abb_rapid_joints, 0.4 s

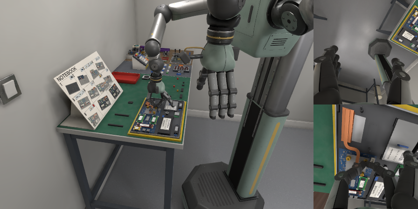R joints 78 27 -110 97 -66 -14 -18, 463 -122 49, 0 0 -100, -100 5 0, 0, tips 0 -8 144, 23 91 138, 0 6 144, -23 91 138. L joints 150 65 -138 128 -84 22 -126, 395 362 359, 0 0 -100, 1 -100 0, 126, tips 0 76 145, 23 -74 147, 0 -74 147, -23 -74 147. Torso joints 889. Base. Camera 615 798 620, -14 -84 -52, -99 17 0
T_ROB_R: MoveAbsJ [78.0,27.0,-109.6,97.0,-66.2,-13.7,-17.9], vmax, fine, tool0;
T_ROB_R: g_MoveTo 0.0;
T_ROB_R: Set_thumb [0.0,-7.9,144.0];
T_ROB_R: Set_index [23.0,91.1,138.0];
T_ROB_R: Set_middle [0.0,6.2,144.1];
T_ROB_R: Set_ring [-23.0,90.6,138.1];
T_ROB_L: MoveAbsJ [149.9,65.3,-138.3,127.8,-83.7,21.9,-125.8], vmax, fine, tool0;
T_ROB_L: g_MoveTo 126.1;
T_ROB_L: Set_thumb [0.0,75.7,144.9];
T_ROB_L: Set_index [23.0,-74.0,146.6];
T_ROB_L: Set_middle [0.0,-74.0,146.6];
T_ROB_L: Set_ring [-23.0,-74.0,146.6];
Set_torso [889.2];
Set_base [0.0,0.0,0.0];

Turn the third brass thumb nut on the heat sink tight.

T_ROB_R: MoveAbsJ [72.2,28.1,-102.4,95.0,-70.5,-17.4,31.0], vmax, fine, tool0;
T_ROB_R: Set_thumb [0.0,-6.9,143.1];
T_ROB_R: Set_index [23.0,90.8,137.9];
T_ROB_R: Set_middle [0.0,2.8,144.4];
T_ROB_R: Set_ring [-23.0,90.7,138.0];
T_ROB_L: MoveAbsJ [149.8,65.0,-138.2,127.5,-83.7,22.1,-125.9], vmax, fine, tool0;
Set_torso [888.1];
Set_base [0.1,-0.1,0.0];
